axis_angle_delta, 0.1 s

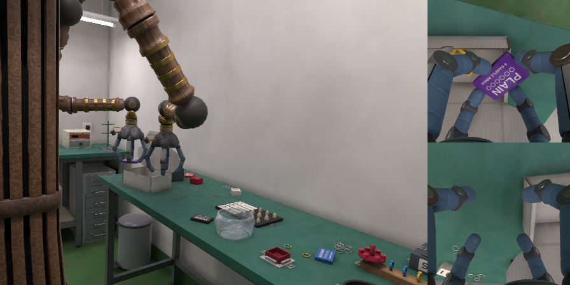R 496 130 948, 1 1 -100, 60 80 1, 93, tips 0 -56 179, 56 0 179, 0 56 179, -56 0 179. L 439 382 955, 0 0 -100, -85 52 0, 69, tips 0 43 179, 28 0 174, 0 -46 179, -38 0 179. Base. Camera -260 -1122 1270, 64 76 -12, 77 -63 6

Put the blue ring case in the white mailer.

right position: 0.9 -5.8 -0.1; rotation: -0.14 0.26 -0.95 2.6; gripper: 9.3; thumb: 0.0 0.0 0.0; index: 0.0 0.0 0.0; middle: 0.0 0.0 0.0; ring: 0.0 0.0 0.0
left position: 2.3 -4.4 -0.6; rotation: -0.36 -0.93 -0.02 0.1; gripper: 5.5; thumb: 0.1 -0.9 -0.3; index: -0.1 0.0 -0.1; middle: -0.1 1.4 -0.4; ring: 0.7 0.1 -0.2
base: 0.0 0.0 0.0
